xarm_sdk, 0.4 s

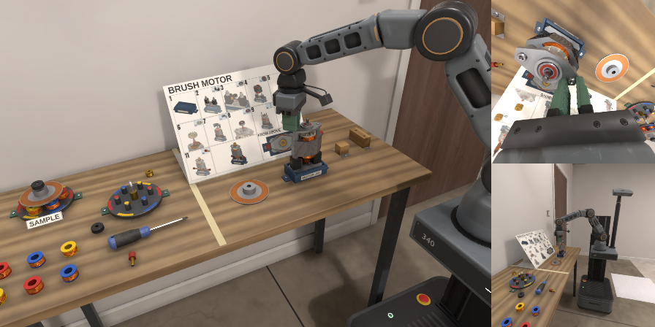R 347 -422 173, -1 1 -100, 76 65 0, 14. Base. Camera 777 345 634, -29 -78 -56, -92 39 -6
arm.set_servo_cartesian([346.8, -422.2, 173.4, 179.8, -0.9, 130.9])
arm.set_gripper_position(125)
base.move(0.0, 0.0, 0.0)

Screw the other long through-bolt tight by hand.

arm.set_servo_cartesian([351.7, -412.8, 175.1, 179.3, -0.7, 179.5])
arm.set_gripper_position(222)
base.move(0.1, 0.0, 0.0)
